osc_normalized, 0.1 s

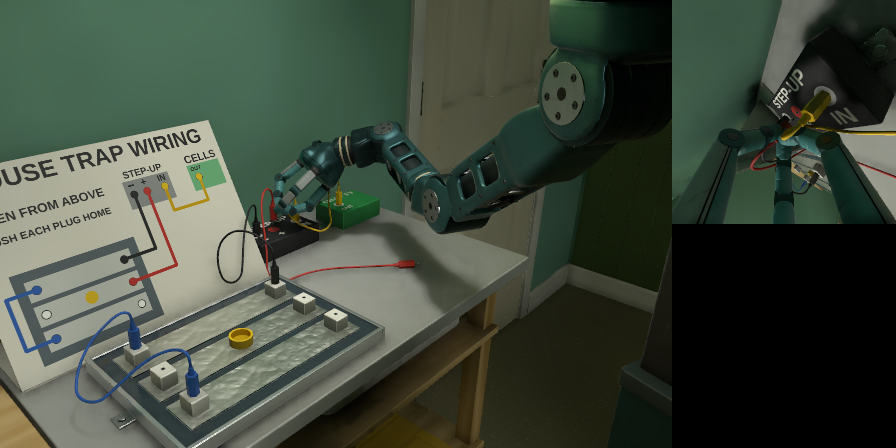R 669 102 84, 3 78 -62, -90 -24 -35, 0, tips 0 -11 151, 1 1 146, -10 6 151. Camera -305 535 510, 80 -46 -40, -50 -87 0

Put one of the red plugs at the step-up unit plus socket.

[0.004, 0.001, -0.009, 0.000, 0.000, 0.000, 1.00, 0.000, 0.000, 0.000, 0.000, 0.000, 0.000, 0.000, 0.000, 0.000]
